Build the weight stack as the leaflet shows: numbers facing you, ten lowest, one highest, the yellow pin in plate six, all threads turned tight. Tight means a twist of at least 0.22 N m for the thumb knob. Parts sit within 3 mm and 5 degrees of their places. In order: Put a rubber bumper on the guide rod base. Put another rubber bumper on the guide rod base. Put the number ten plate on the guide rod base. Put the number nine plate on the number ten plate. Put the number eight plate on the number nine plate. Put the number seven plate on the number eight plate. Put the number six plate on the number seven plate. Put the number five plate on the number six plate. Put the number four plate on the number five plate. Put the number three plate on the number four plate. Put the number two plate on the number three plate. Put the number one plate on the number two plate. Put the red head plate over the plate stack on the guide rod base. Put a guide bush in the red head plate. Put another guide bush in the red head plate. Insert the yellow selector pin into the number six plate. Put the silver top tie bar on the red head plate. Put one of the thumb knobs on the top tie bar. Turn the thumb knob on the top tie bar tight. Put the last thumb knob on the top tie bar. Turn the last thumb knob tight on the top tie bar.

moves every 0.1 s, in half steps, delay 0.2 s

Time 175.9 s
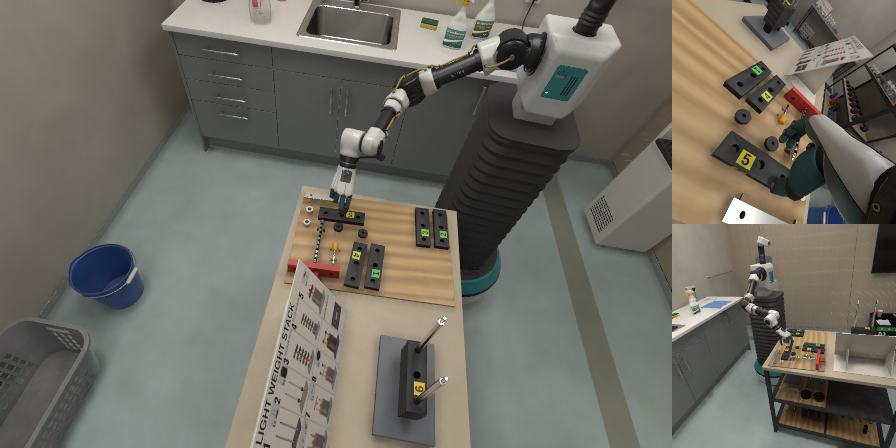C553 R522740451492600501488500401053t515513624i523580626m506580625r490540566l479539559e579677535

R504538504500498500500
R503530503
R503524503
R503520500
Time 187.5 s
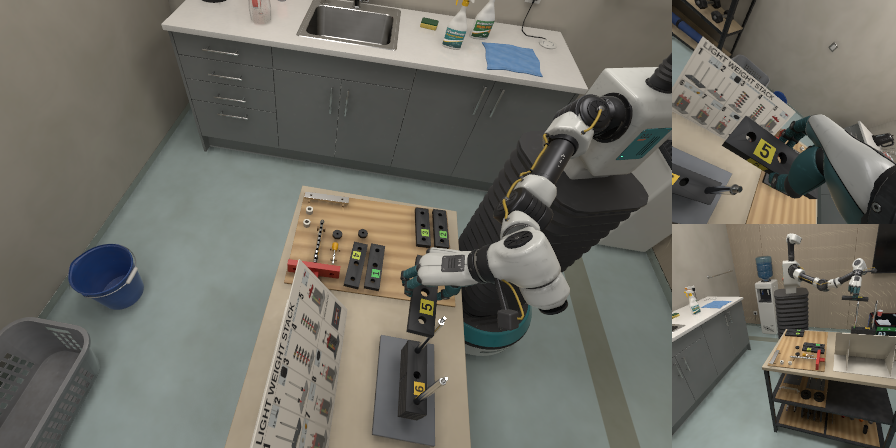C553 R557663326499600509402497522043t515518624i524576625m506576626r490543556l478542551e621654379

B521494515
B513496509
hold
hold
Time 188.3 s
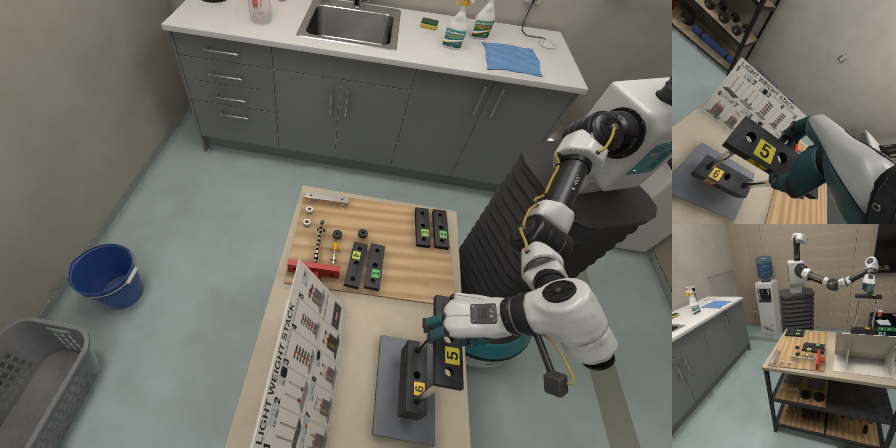C553 R564662306498600509401497516043t515518624i524576625m506576626r490543556l478542551e624654359

hold
hold
hold
R506498506
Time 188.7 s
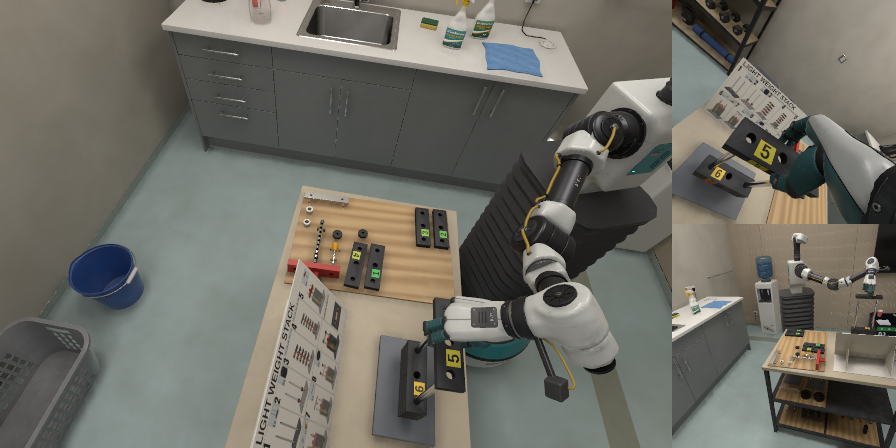C553 R564663305498600509401497516043t513518624i524576625m506576626r490543556l478542551e625654359

R510506504500502500500
R511514503500504500500
R510514504t503531491m500483494
R507516504
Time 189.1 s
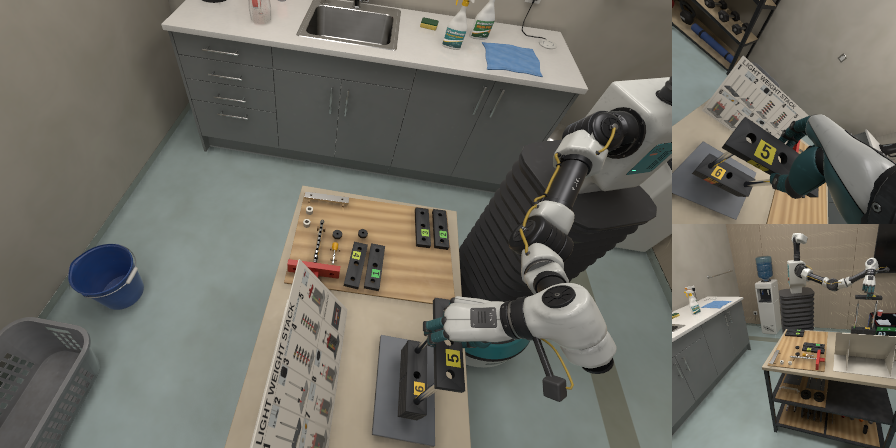C553 R565665305498600509402497517043t513518624i524576625m506576626r490543556l478542551e625655359

R503516506
R503518506
R503518506
R503514506
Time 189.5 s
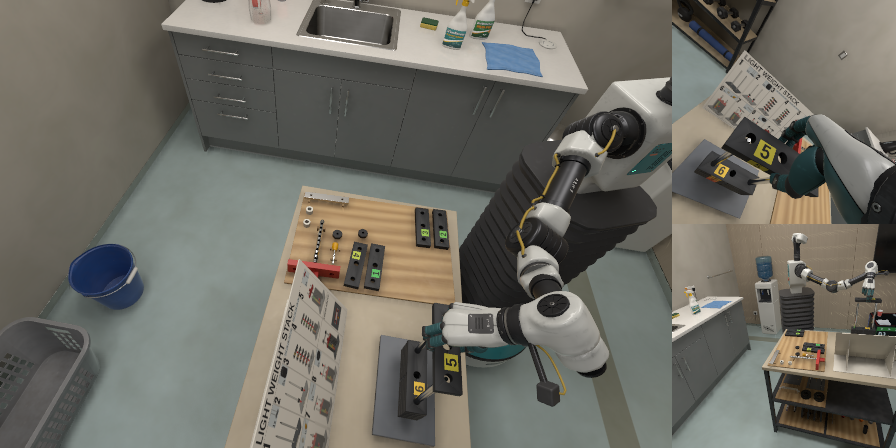C553 R565670305498600509402497518043t513518624i524576625m507576626r490543556l478542551e625658361

R501508504
R504500504
R504494504
hold
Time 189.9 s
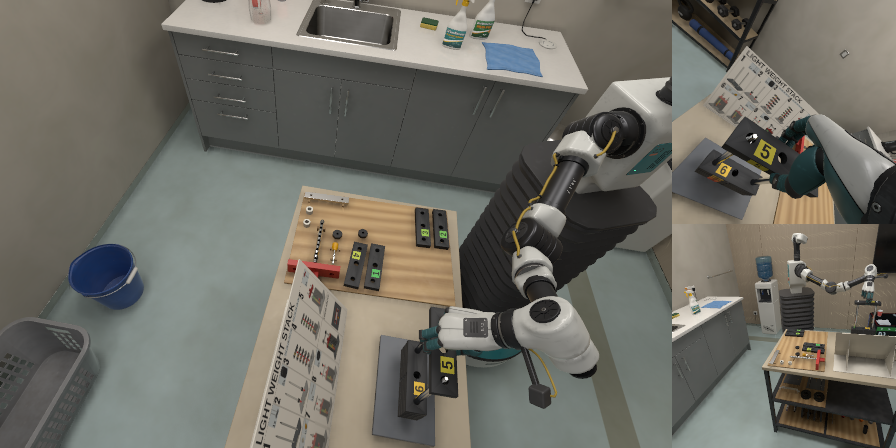C553 R565675305498600509402497518043t514518624i524576625m507576626r490543556l478542551e624661363

Rt504531491
hold
R503494506
R501506504
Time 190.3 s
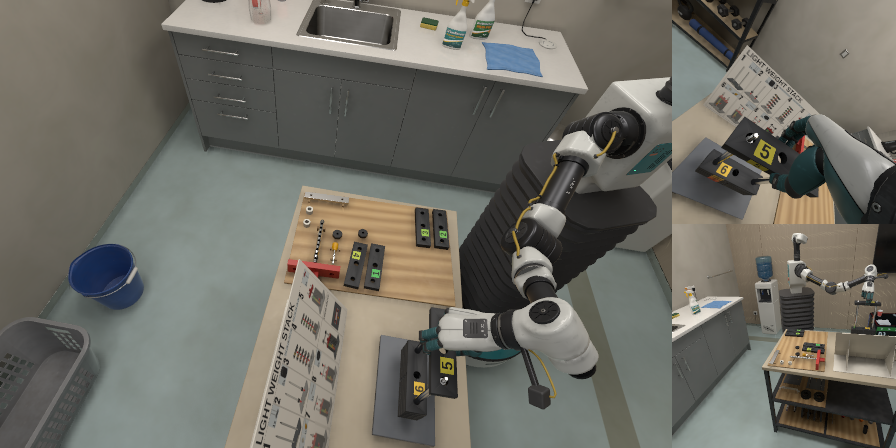C553 R566675305498600509402497518043t514518624i524576625m507576626r490543556l478542551e624661363

R501522504
R503540503
R503558503
R503576503
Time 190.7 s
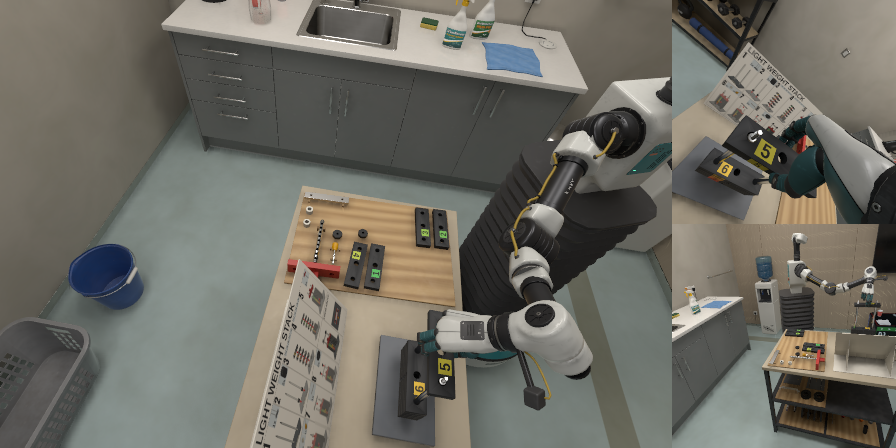C553 R565680305498600509402497518043t515518624i524576625m507576626r490543556l478542551e624663364

R503588503
R503592503
R503584503
R503578503
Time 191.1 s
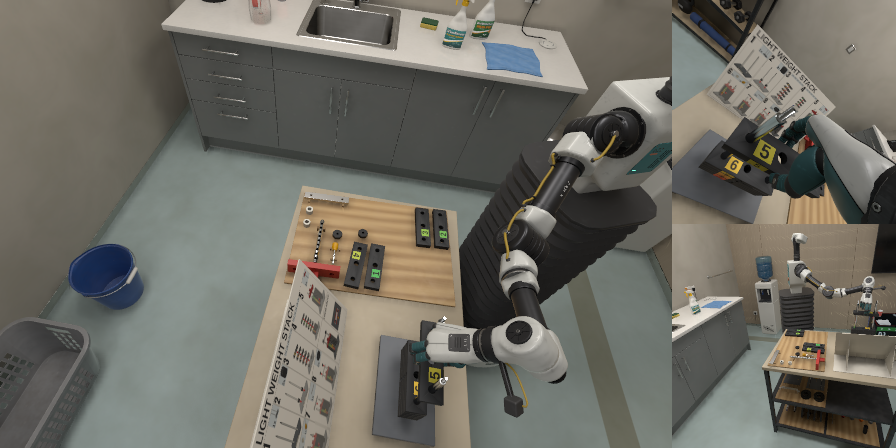C553 R565698305498600509402497518043t514518624i524576625m506576626r490543556l478542551e624670368

R503566503
R503552503
R503536503
R503526503
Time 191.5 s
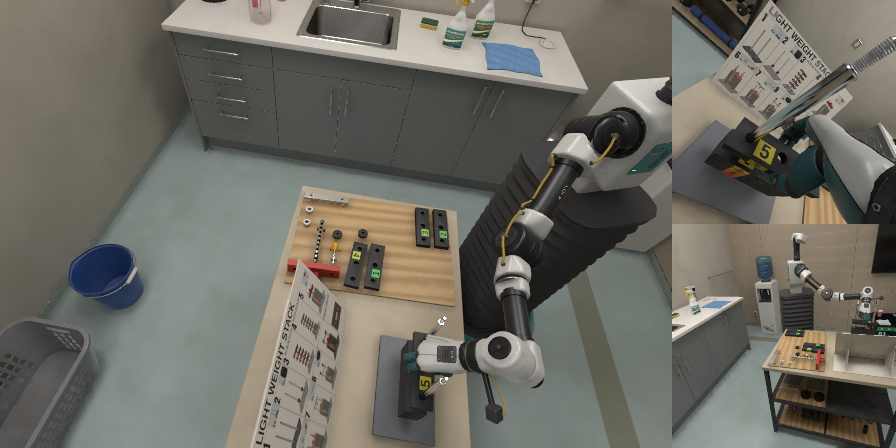C553 R566715305499600509402497518043t514518624i524576625m506576626r490543556l478542551e626676370

R501518501
R501512501
R503504503
R503496503
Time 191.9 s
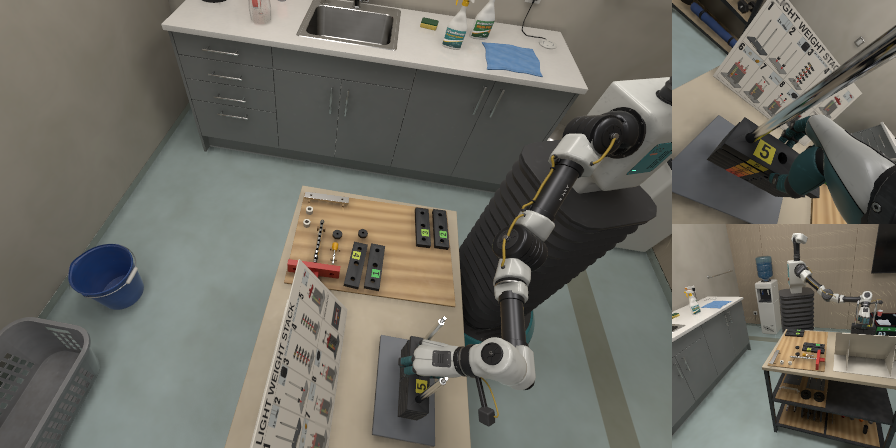C553 R565722305499600509402497518043t514518624i524576625m506576626r490543556l478542551e628677370

hold
R503492503
hold
R503496503t503524495i499488498m499487496
Rt501508499i500496500m500495499
Rt500499500i500501500m500501500
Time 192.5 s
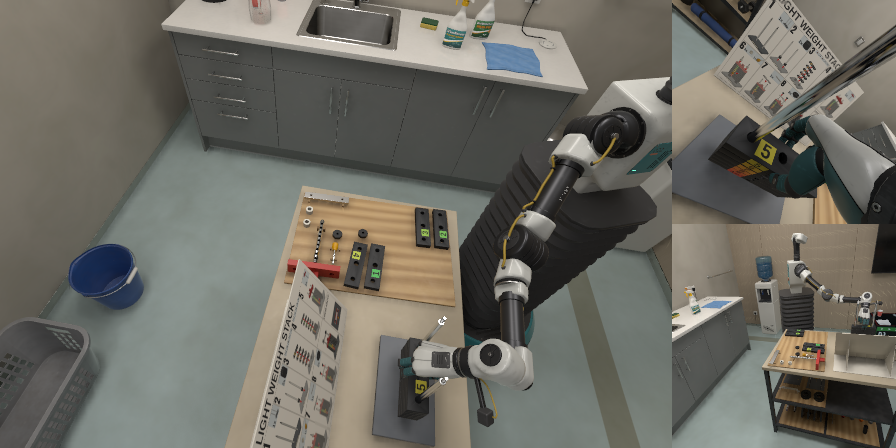C553 R565723305498600509402497518043t514518624i524576625m506576626r490543556l478542551e628677370

Rt500497500i500503500m500503500
Rt500496500i500505500m500505500
Rt501491500i500510500m500509500r500498503l501498502
Rt501493500i500506500m500506500r500497504l501497503
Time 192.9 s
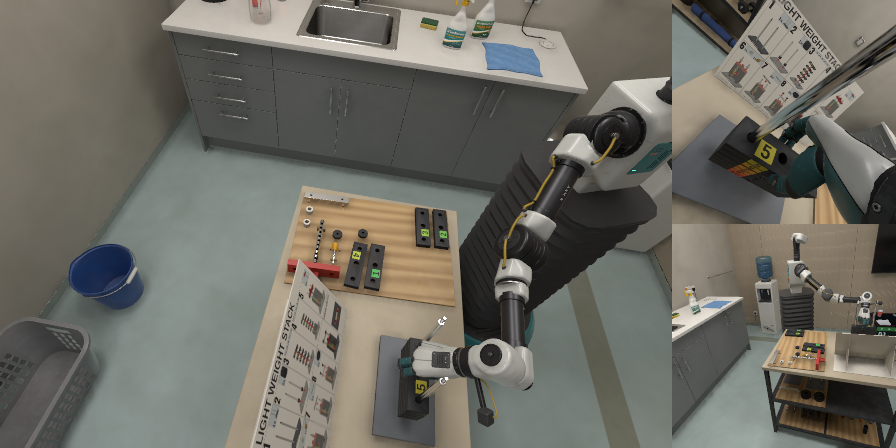C553 R565723305498600509402497518048t514515624i524578625m506578626r490543556l478542551e628677370

Rt501496500i500502500m500502500r500500505l500498505
R503494506t501500500r500500503
R503476503t500501500r500500502l500500503
R506456500t500504500i500497500m500497500r500499505l501500504
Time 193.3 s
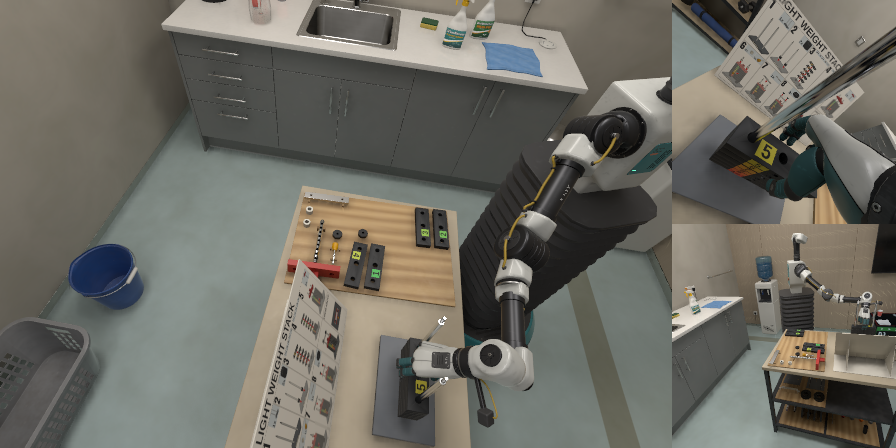C553 R566723305498600509402497518062t515508624i524585626m506585626r490541560l479539554e628677369

R523442494501494501500t500507500m500496499r500499504l501500503
R542446491504484501500t500503500m500497500
R558462492507472501500t500508500i500496500m500495499r500500499l500500499
R565478496507464501500t500499500i500499500m500501500r500500501l500500501
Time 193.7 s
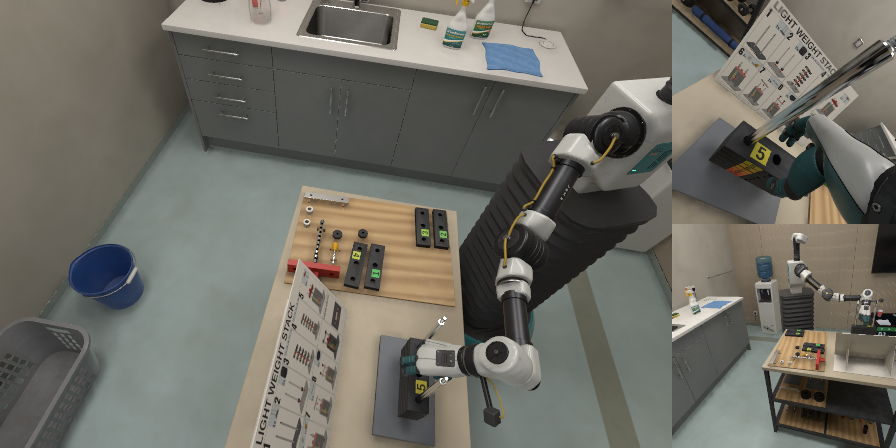C553 R567717304498600509401496517056t515512624i524582626m506582626r490540565l479539559e627677370

R561494498506460500500m500501500r500500501l500500501
R551500497506460497500l500500501
R540506497504462496500
R537508497504460496500
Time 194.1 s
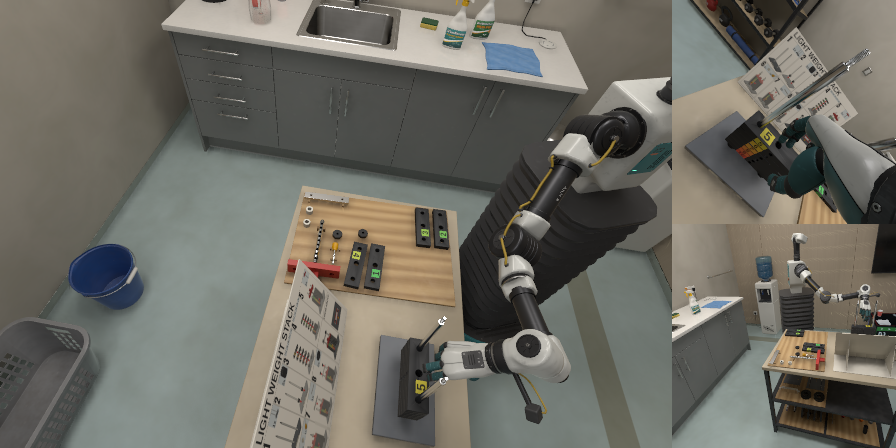C553 R579712302494599513400495493052t515514625i524580626m506581625r490540566l479539560e628683375

R532508495504460496500
R531508494504460496500
R528512494504460496500
R527514495504462496500
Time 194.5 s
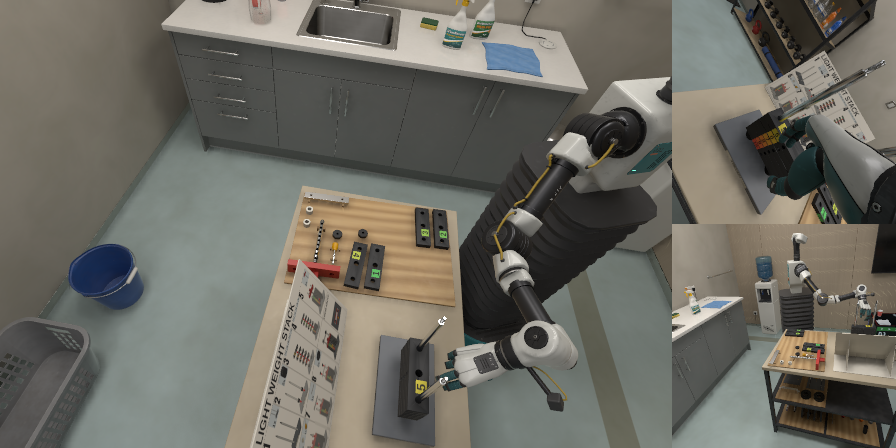C553 R586714301493599514406498466054t515513625i524581626m506581625r490540566l478539560e626687381

R527512495504462496500
R525512494504460496500
R524514495504460496500
R524514495501460496500
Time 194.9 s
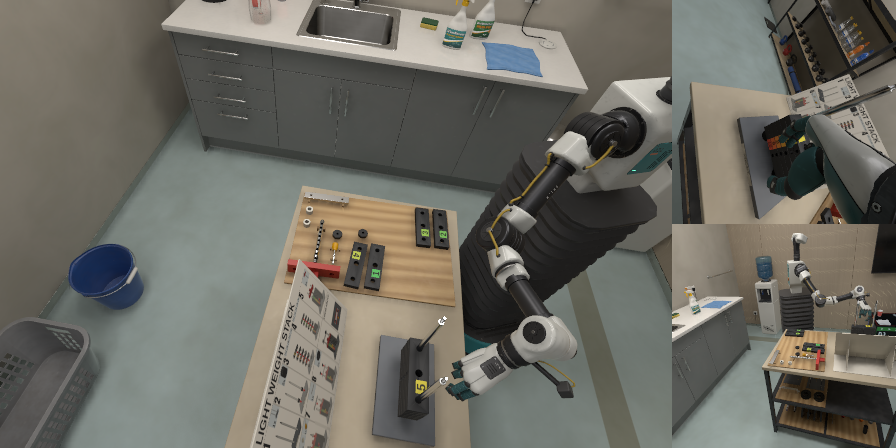C553 R592717300492598516419502441054t515513625i524581626m506581625r490540566l478539560e624689385

R524514495501460496500
R524516495503460494500
R524514495503460494500
R525516497501460496500
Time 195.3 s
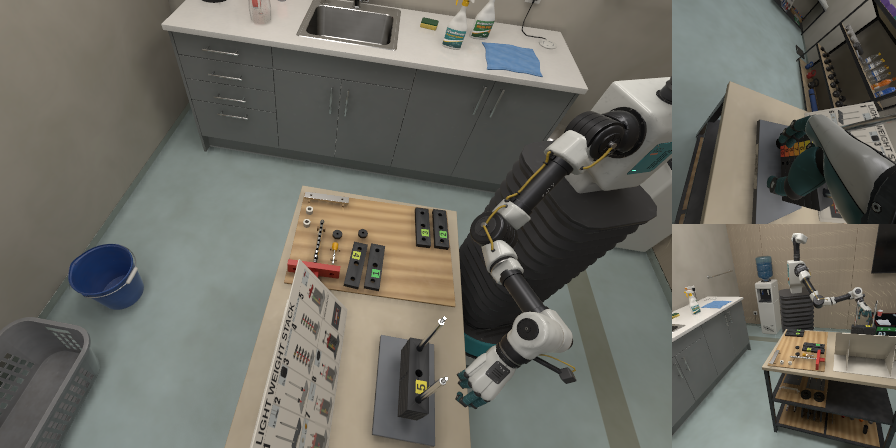C553 R596721298490598515439506421054t515513625i524581626m506581625r490540566l478539560e621689390

R524514498501460496500
R524516498503460497500
R523514497501462496500
R524516498501462496500
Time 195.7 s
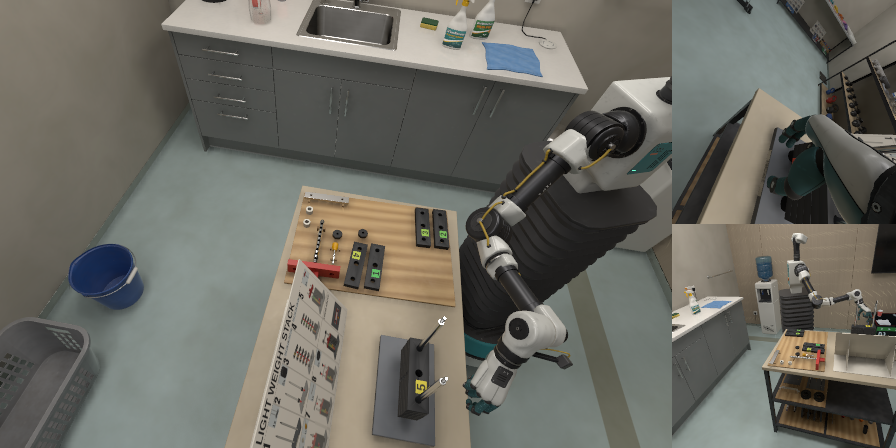C553 R601725297489598514465509407054t515513625i524581626m506581625r490540566l478539560e618689393

R523516500501460496500
R524516501501460496500
R524516501501460496500
R525516503499460496500
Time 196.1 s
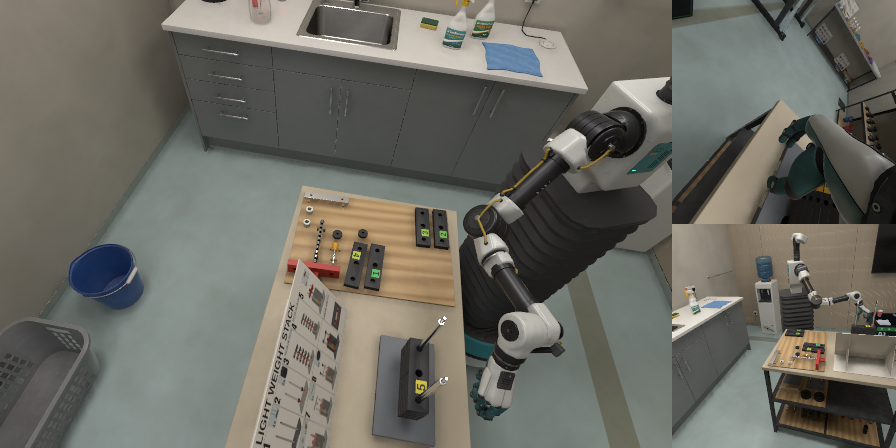C553 R605729297487598512492511401054t515513625i524581626m506581625r490540566l478539560e617688394

R525516503499460496500
R524514504499460496500
R524514504499460496500
R524516504499460496500
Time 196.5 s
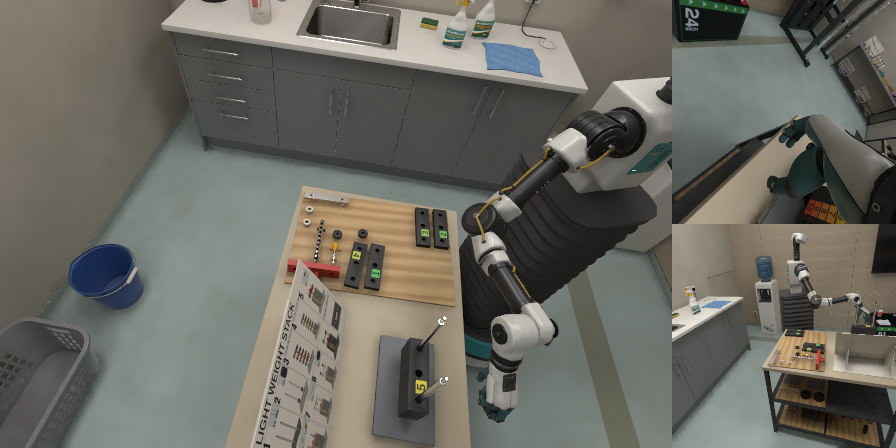C553 R610733296487599509521511403054t515513625i524581626m506581625r490540566l478539560e615687395

R524516504499460496500
R524516507499460496500
R523516508499460496500
R523516508497460494500
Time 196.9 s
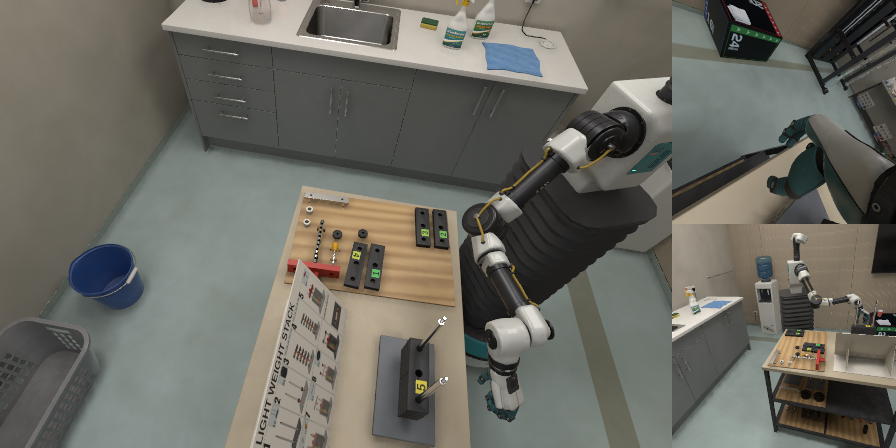C553 R615737297488599504547510413054t515513625i524581626m506581625r490540566l478539560e616687394

R523514508496460496500
R524514510496460496500
R524514510496462496500
R523514511497462494500
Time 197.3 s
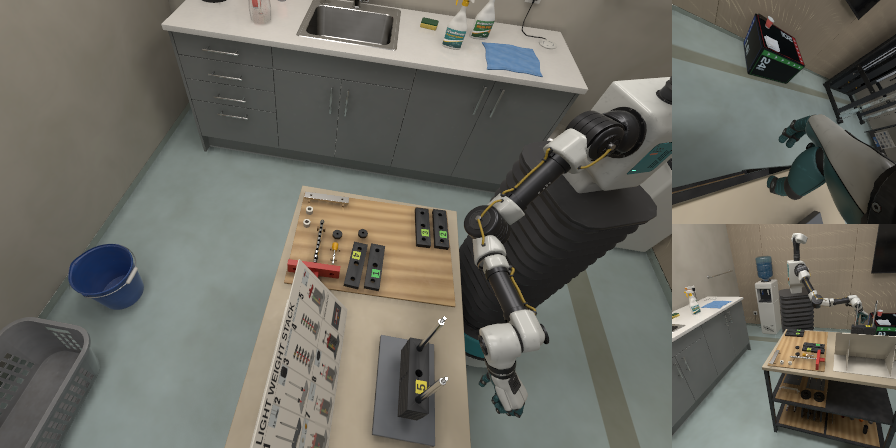C553 R619741298490600499570506429054t515513625i524581626m506581625r490540566l478539560e617687392

R520512511496466496500
R516510510496472496500
R511506508497480497500
R509502506499486499500
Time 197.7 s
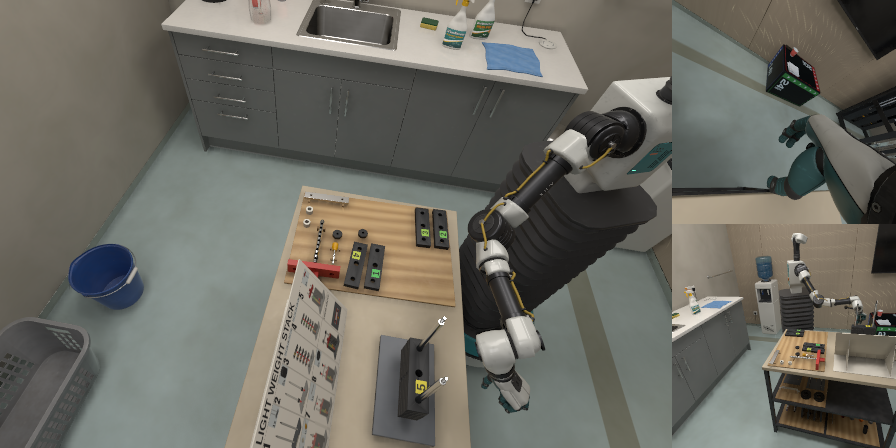C553 R623744299494600494587502450054t515513625i524581626m506581625r490540566l478539560e619687389

hold
R503498503500498500500
hold
hold
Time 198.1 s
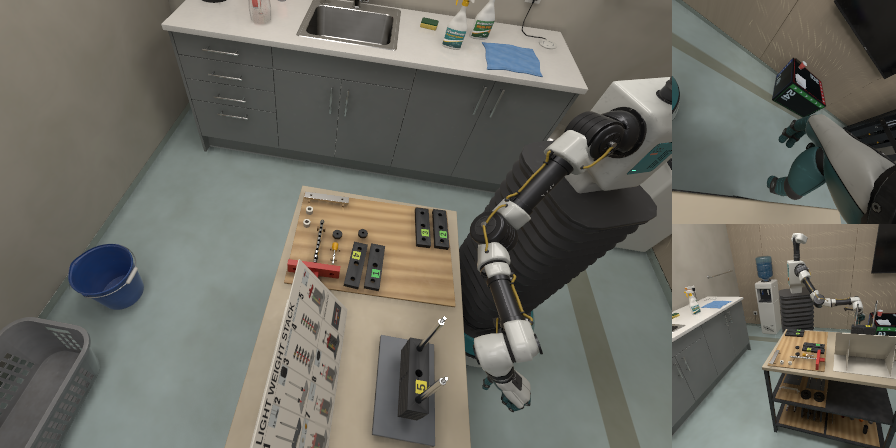C553 R625746300496600492592500460054t515513625i524581626m506581625r490540566l478539560e620687388

hold
hold
R500496500
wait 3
B498501500
B491504501
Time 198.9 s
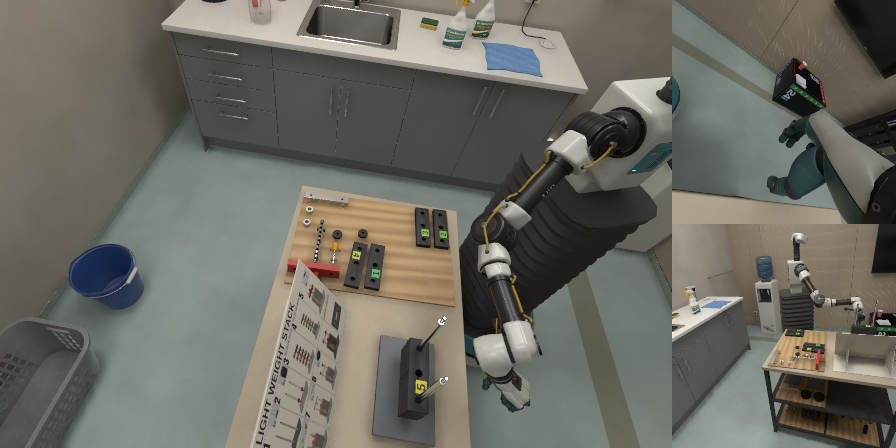C553 R625746300496600492592500460054t515513625i524581626m506581625r490540566l478539560e620687388

B482508502
B472512503
B463515504
B455519505
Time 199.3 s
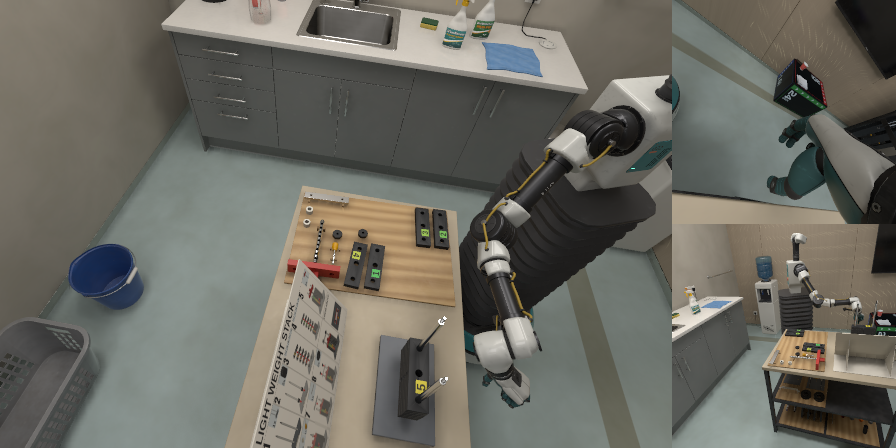C553 R626746304496600492592500460054t515513625i524581626m506581625r490540566l478539560e621687392

R501496504 B447522506
B443524506
B439526506
B436527506
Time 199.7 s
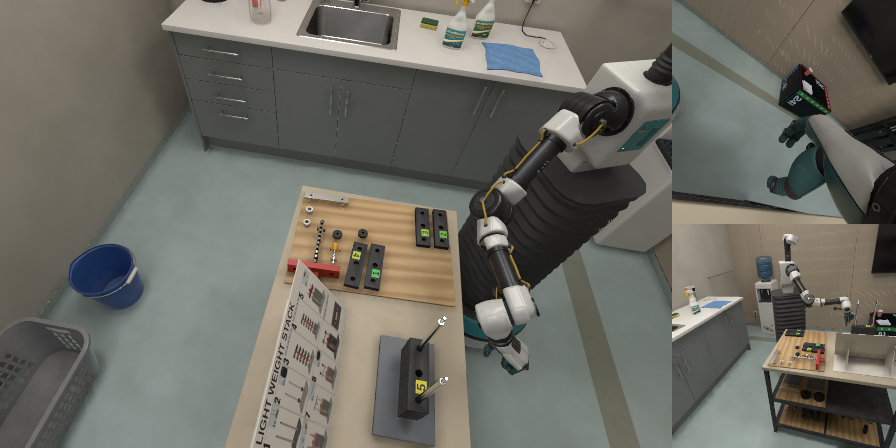C553 R632746325496600492592500462054t515513625i524581626m506581625r490540566l478539560e625687410

B435527507
B436527507
B438526507
B441525506
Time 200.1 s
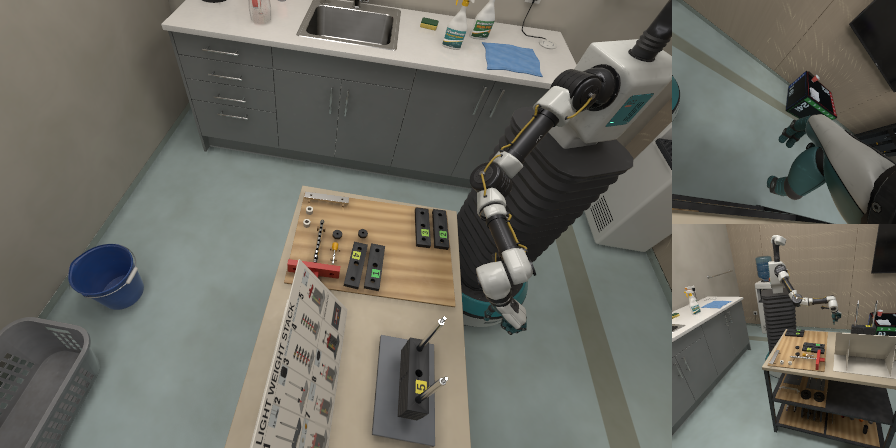C553 R639746352497600492593500464054t515513625i524581626m506581625r490540566l478539560e631687436

B447522505
B453520505
B461516504
B471513503
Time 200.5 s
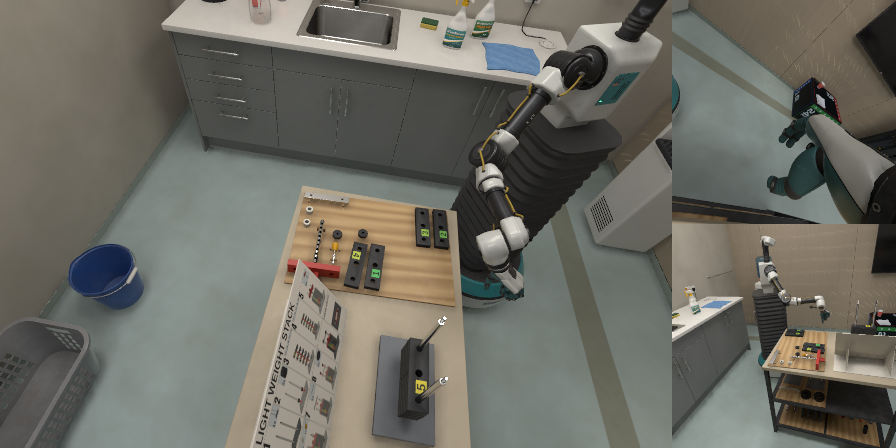C553 R645746377497600492594500465054t515513625i524581626m506581625r490540566l478539560e636687461

B480509502
B489505501
B496500501
B499497501
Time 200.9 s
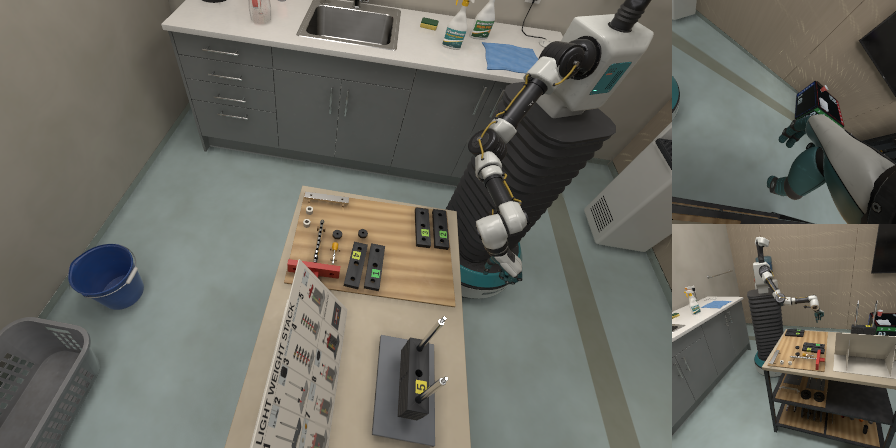C553 R648745388497600491594500466054t515513625i524581626m506581625r490540566l478539560e638687474

B498494501
B495491501
B493488501
R500494506 B492485502
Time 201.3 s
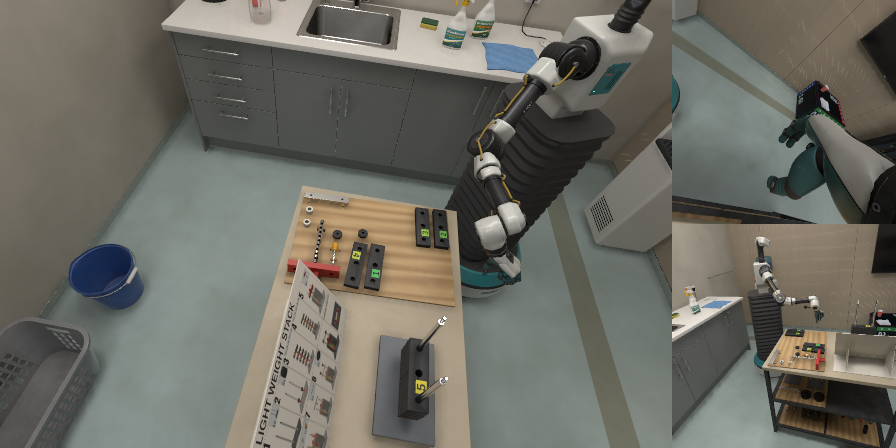C553 R647746387497600492594500466054t515513625i524581626m506581625r490540566l478539560e637687475

B491482502
B490479503
B488477503
B487474503
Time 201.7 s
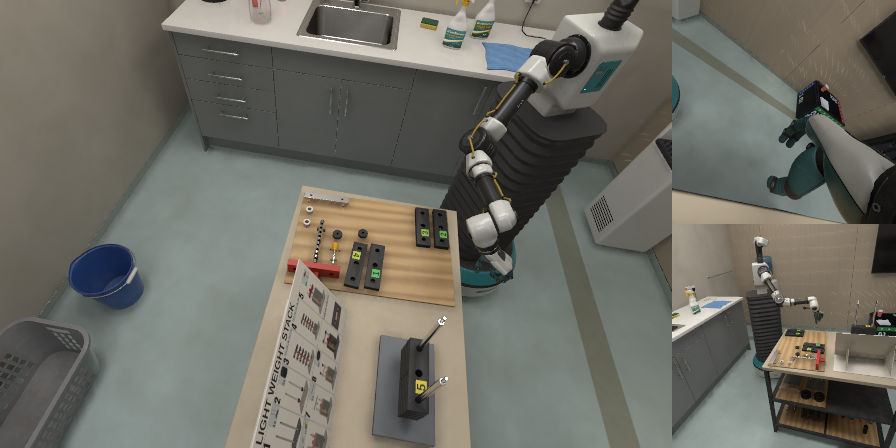C553 R640746389497600492594500467054t515513625i524581626m506581625r490540566l478539560e630687476

B485472503
B484470504
B483468504
B482465504
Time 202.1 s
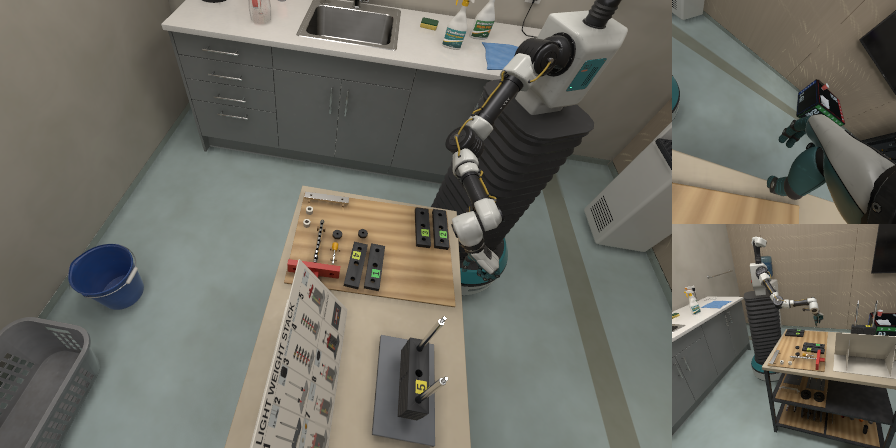C553 R629746390497600492595500468054t515513625i524581626m506581625r490540566l478539560e619687477

B482464504
B481462505
B480461505
B479461505
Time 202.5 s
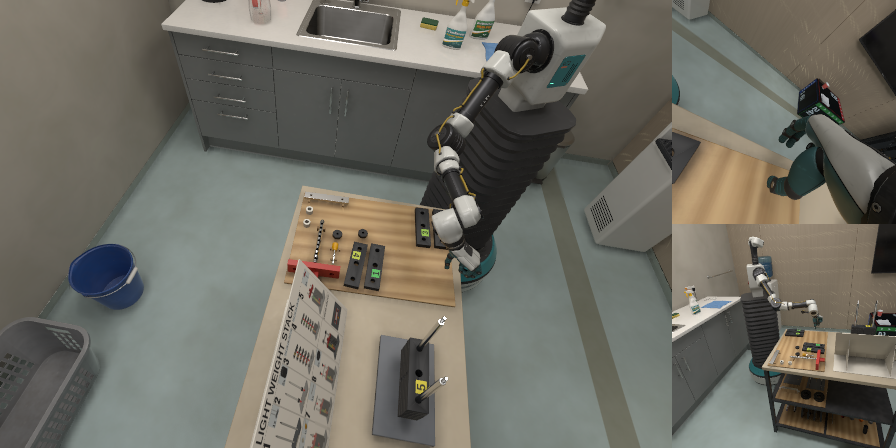C553 R614746392497600492595500469054t515513625i524581626m506581625r490540566l478539560e604687479

B479460505
B479459505
B479458505
B479458505
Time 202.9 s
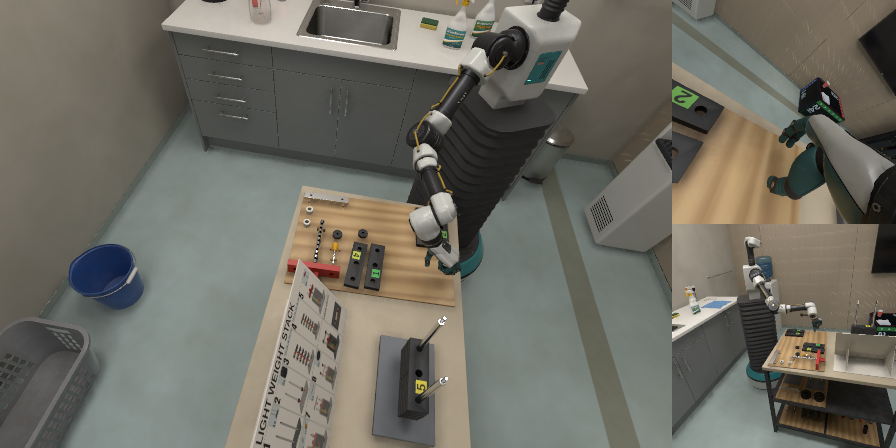C553 R598746394497600492595500470054t515513625i524581626m506581625r490540566l478539560e587687481

B479459505
B478459505
B479459505
B479459505
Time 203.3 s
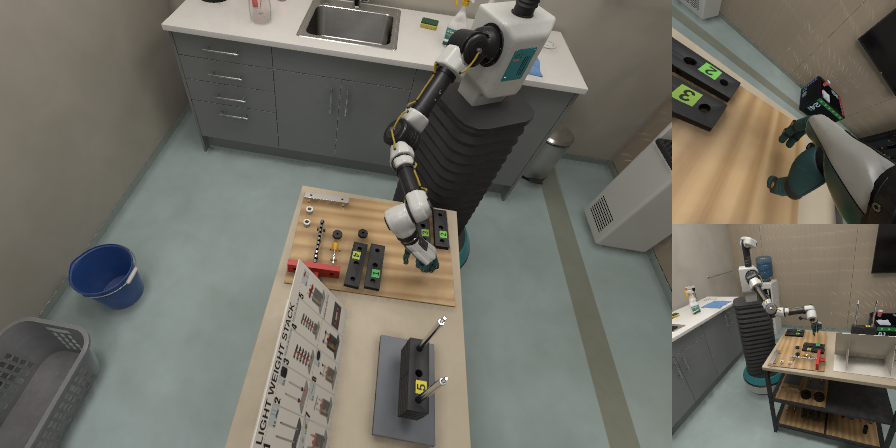C553 R581746396497600492596500472054t515513625i524581626m506581625r490540566l478539560e568687482

B480461505
B480462505
B481464505
B482464505
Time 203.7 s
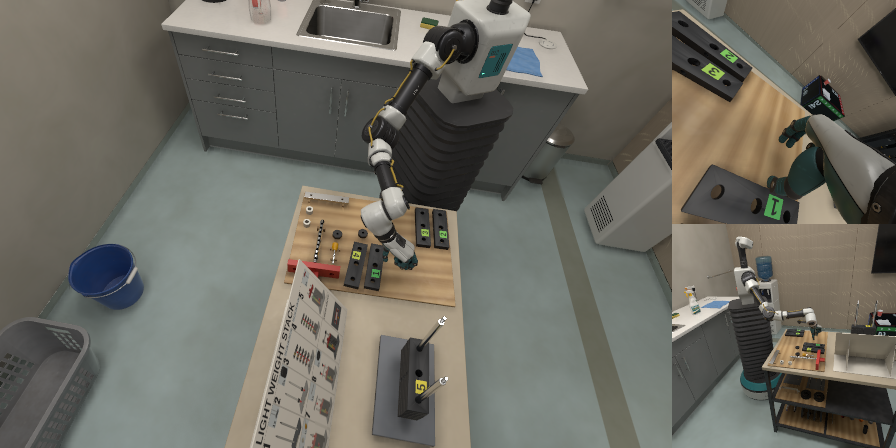C553 R564746397498600492596500473054t515513625i524581626m506581625r490540566l478539560e550687483

B483466504
B484469504
B485471504
B486473503
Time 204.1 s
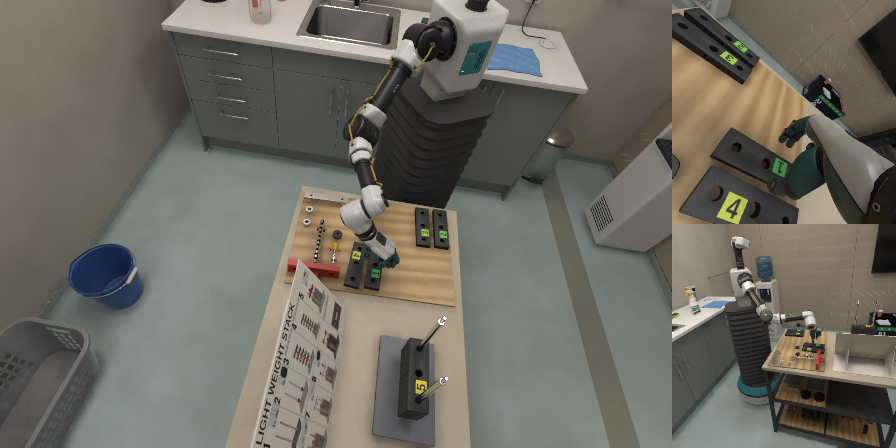C553 R550746398498600492597500474054t515513625i524581626m506581625r490540566l478539560e534687484

B487475503
B489478503
B490481502
B491484502
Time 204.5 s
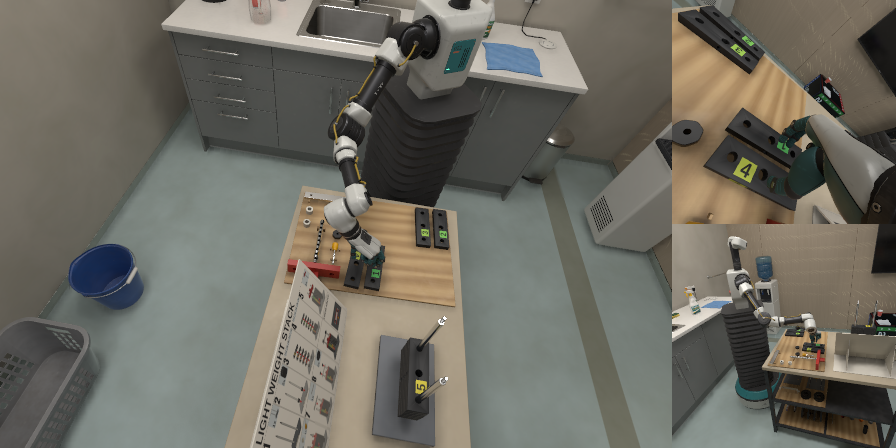C553 R539746399498600492597500475054t515513625i524581626m506581625r490540566l478539560e522687485

B493487502
B495490501
B496492501
B497495501
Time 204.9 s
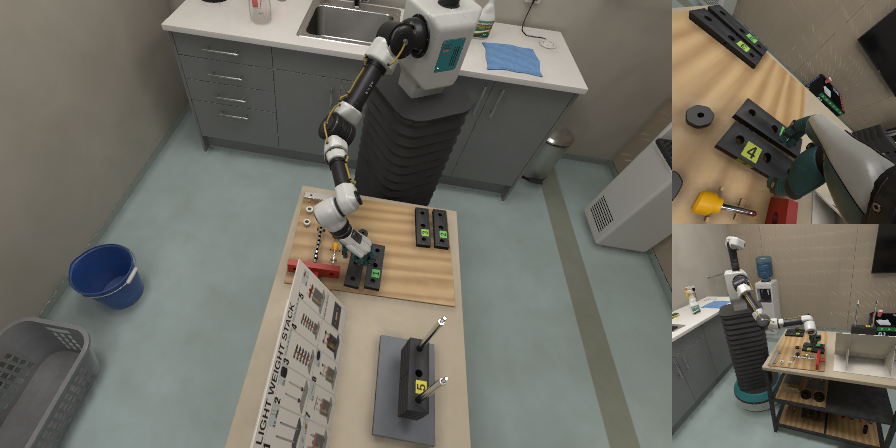C553 R532746399498600491597500476054t515513625i524581626m506581625r490540566l478539560e514687485

hold
hold
hold
hold
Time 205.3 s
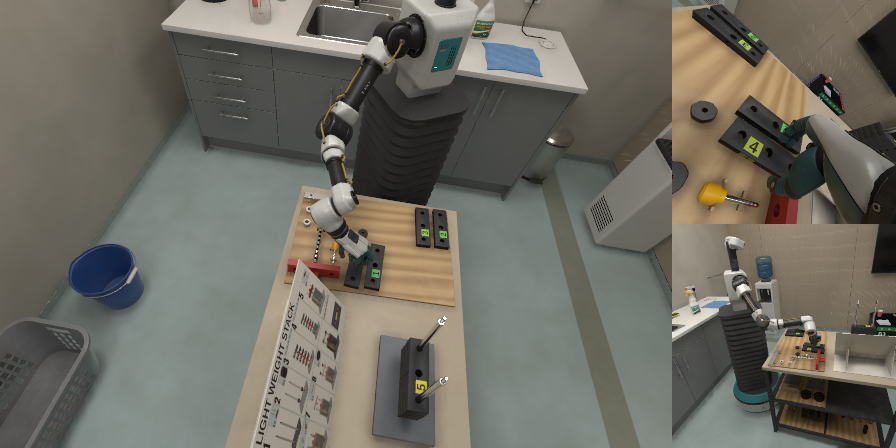C553 R531746399498600492597500476054t515513625i524581626m506581625r490540566l478539560e512687485

hold
R509506506500498500500
R519514510
R519522510500498500500
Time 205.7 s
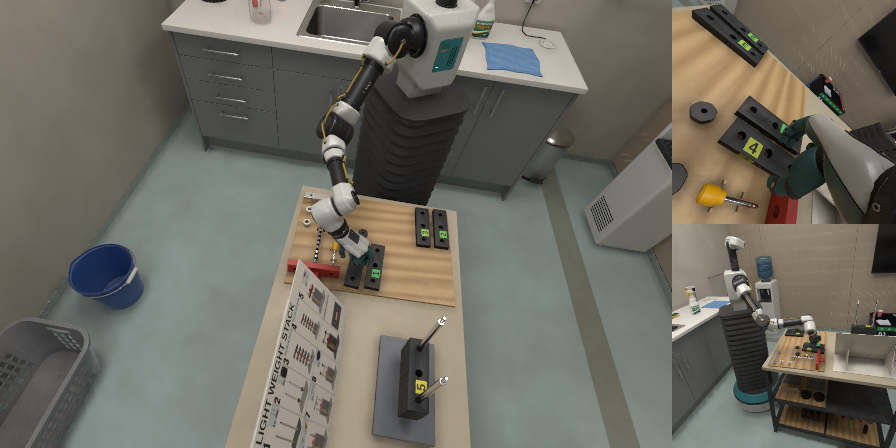C553 R531746399498600492597500476054t515512625i524581626m506581625r490540566l478539560e512687485

R511522506
R504522504
R503518503
R503510503
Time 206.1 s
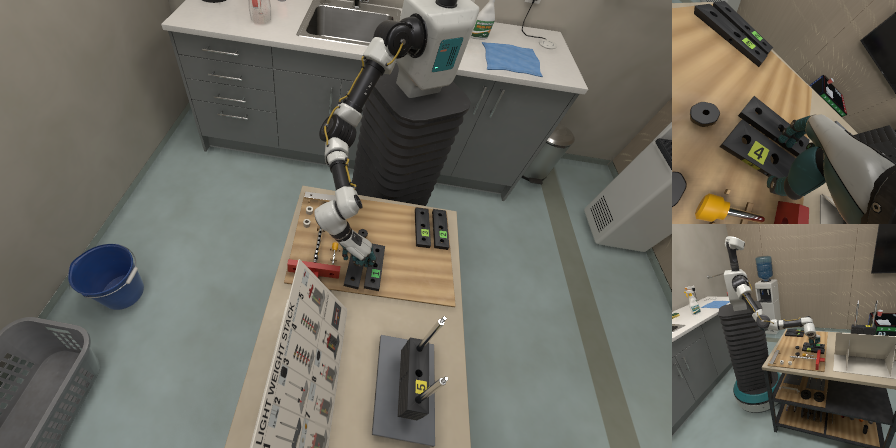C553 R534751400498600492597500477054t515512625i524581626m506581625r490540566l478539560e515690485

R507504501
R507502501
R508502500t500494500i500507500m500506500
R510504501t500492500i500513500m500511500
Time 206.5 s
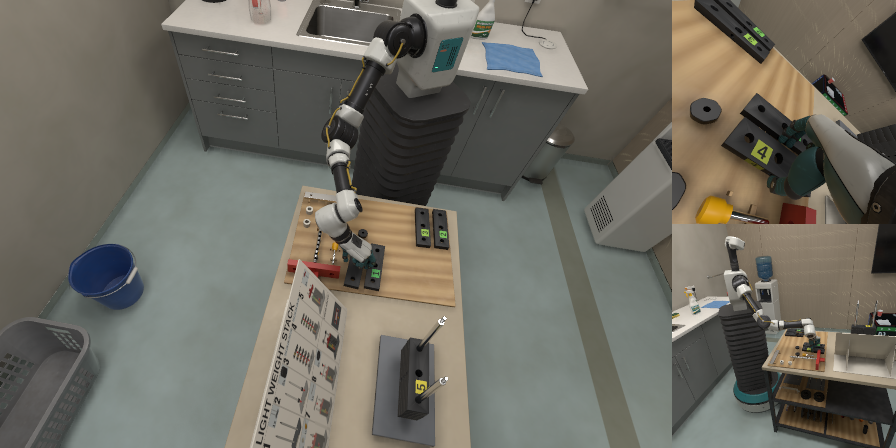C553 R534754400498600492597500477052t515512625i524579626m506580625r490540566l478539560e516690485

R511506500i500515499m500513500
Ri500515499m500512500
Ri500512499m500509500
hold
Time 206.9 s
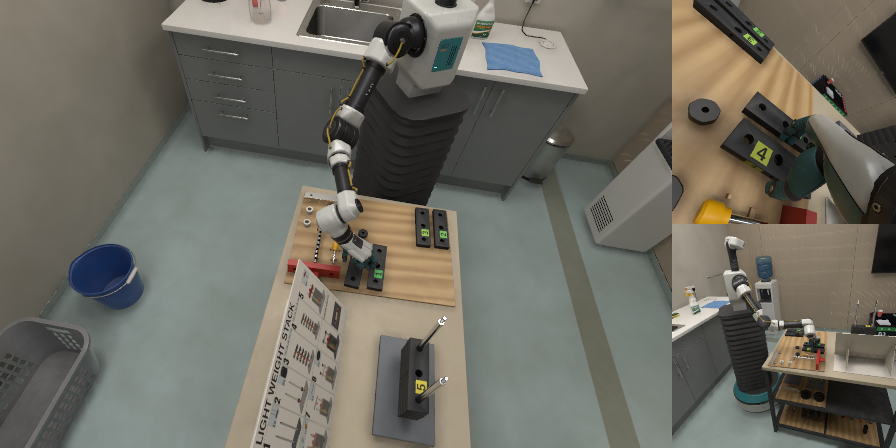C553 R535754400498600491597500477067t515505625i523586625m506588625r490540566l478539560e517691484

R506504503i501508499m500505501
R500504503i501506499m500503501
R496506504m500501501
Ri501502499
